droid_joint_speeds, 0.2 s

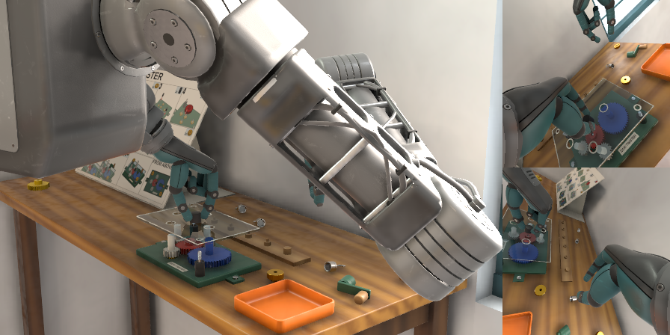R joints 22 42 -31 123 46 -76 9, 469 -142 943, 0 0 -100, 77 64 0, 11, tips 15 28 124, 15 66 125, 6 43 74, -10 40 66. L joints 73 48 -102 128 31 -56 64, 417 62 891, 2 -1 -100, -83 56 -3, 6, tips 16 -31 124, 16 -59 125, 6 -45 63, -10 -43 56. Torso joints 371. Base. Camera -546 -700 1278, 80 54 -24, 56 -83 -1

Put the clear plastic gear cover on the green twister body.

[0.00, 0.00, 0.00, 0.00, 0.00, 0.00, 0.00, 0.88, 0.000, 0.000, 0.000, 0.000, 0.000, 0.000, 0.000, 0.000, 0.000, 0.000, 0.000, 0.000, 0.00, 0.00, 0.00, 0.00, 0.00, 0.00, 0.00, 1.00, 0.000, 0.000, 0.000, 0.000, 0.000, 0.000, 0.000, 0.000, 0.000, 0.000, 0.000, 0.000, 0.000, 0.000, 0.000, 0.00]
